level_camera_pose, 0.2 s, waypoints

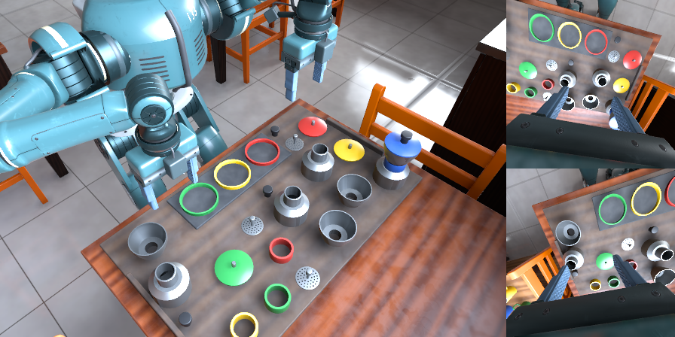R -150 555 430, 0 100 0, 73 0 68, 80. L 108 482 647, 0 100 0, 70 0 71, 79. Base. Camera 793, 0 76 65, 100 0 0
R463639357500600500573500568080 L527620412500600500570500571079 B500500500

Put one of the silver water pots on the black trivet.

R461646349500600500577500563060 L531630413500600500570500571060
